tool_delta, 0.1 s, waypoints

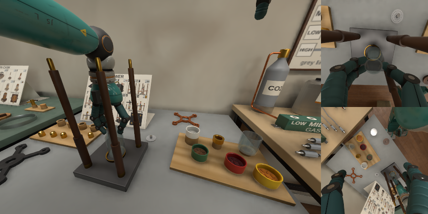R 137 -91 212, 0 100 0, -76 0 -65, 126, tips 0 -75 146, 12 74 147, -12 74 147. L -152 198 288, 0 100 -1, 97 0 -22, 32, tips 0 24 145, 12 -25 147, -12 -25 147. Base. Head -41 23. Camera 1073, 0 39 92, 100 0 0

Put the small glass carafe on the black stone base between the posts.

R501500500500499500500t500500500i500500500m500500500 L500498500500500500486t500489497i500509498m500509498 B500500501 E502500
